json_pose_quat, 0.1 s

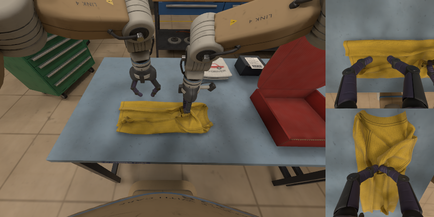R 432 -97 64, 4 0 -100, -100 1 -4, 0, tips 0 -10 145, 0 6 144. L 477 68 106, 10 1 -100, -1 -100 -1, 34, tips 0 26 146, 0 -25 147. Base. Head 0 52. Camera 105 0 485, 61 0 -79, 0 -100 0
{"right": {"position": [0.432, -0.097, 0.064], "rotation": [0.014, -0.705, 0.709, -0.013], "gripper": 0.000, "thumb": [0.000, -0.010, 0.145], "index": [0.000, 0.006, 0.144]}, "left": {"position": [0.477, 0.068, 0.106], "rotation": [0.003, -0.999, 0.003, -0.048], "gripper": 0.034, "thumb": [0.000, 0.026, 0.146], "index": [0.000, -0.025, 0.147]}, "base": [0.000, 0.000, 0.000], "head": [-0.001, 0.907]}

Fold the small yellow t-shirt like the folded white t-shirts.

{"right": {"position": [0.442, -0.097, 0.059], "rotation": [0.001, -0.705, 0.709, -0.001], "thumb": [0.000, -0.001, 0.141], "index": [0.000, -0.005, 0.140]}, "left": {"position": [0.477, 0.069, 0.106], "thumb": [0.000, 0.025, 0.146], "index": [0.000, -0.024, 0.147]}}
